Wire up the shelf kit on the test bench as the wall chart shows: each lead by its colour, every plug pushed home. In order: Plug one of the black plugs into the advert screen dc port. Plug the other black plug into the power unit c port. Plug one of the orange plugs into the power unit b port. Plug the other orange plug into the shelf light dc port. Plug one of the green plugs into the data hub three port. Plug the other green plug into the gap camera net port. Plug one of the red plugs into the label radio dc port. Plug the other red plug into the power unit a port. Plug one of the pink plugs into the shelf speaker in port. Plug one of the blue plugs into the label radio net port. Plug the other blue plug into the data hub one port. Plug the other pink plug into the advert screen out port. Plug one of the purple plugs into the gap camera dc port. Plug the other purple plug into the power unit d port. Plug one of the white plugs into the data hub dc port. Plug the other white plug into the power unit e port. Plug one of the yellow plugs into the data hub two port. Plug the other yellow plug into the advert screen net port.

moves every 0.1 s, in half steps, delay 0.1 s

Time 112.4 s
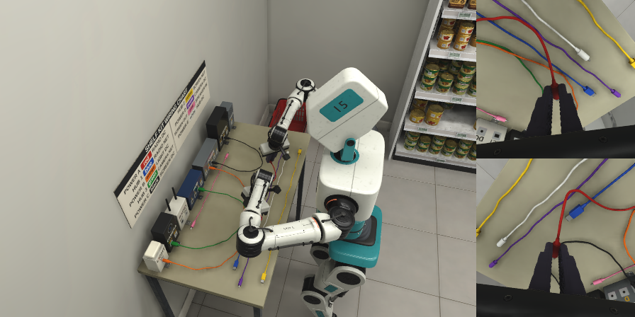C546 R513831561486593533409501459011e558762604 L482831470468593483545500411011e489758409

R425500472499462502500 L446498536502530501500
R415504484499462502500 L435504538500534500500e499498502
R411506491499462502500 L429506538500538500500e499500502
R410506495500462500500 L425506537501538502500e499502502
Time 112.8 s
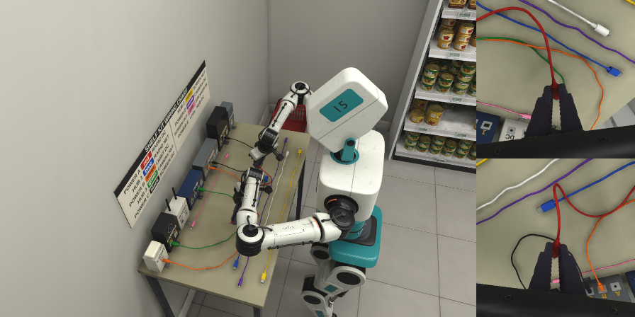C546 R496832556477593528424500435011e552762600 L469831479465593492521500402011e489758410

R410506495500462500500 L425508537501538502500
R408508494499462502500 L425508537500538500500
R409508492499462502500 L425508537500538500500
R410508493499462502500e478502477 L424508539502538501500
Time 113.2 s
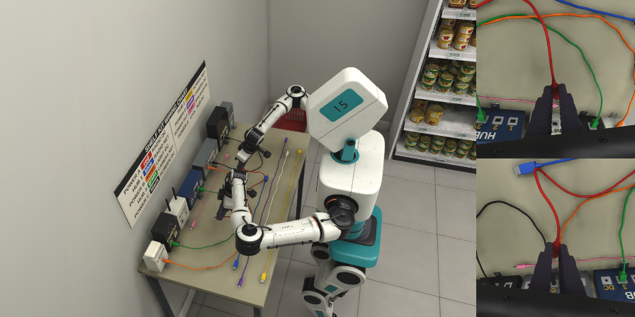C546 R476833555471594520445501416011e547764595 L452833486464593502493500400012e489761411

R412510495499464502500 L427510537501536502500
R412518502499470502500 L426520535501530502500
R417532507499478502500 L426530535502524501500
R425542514499486502500 L433542529500514500500e493526546
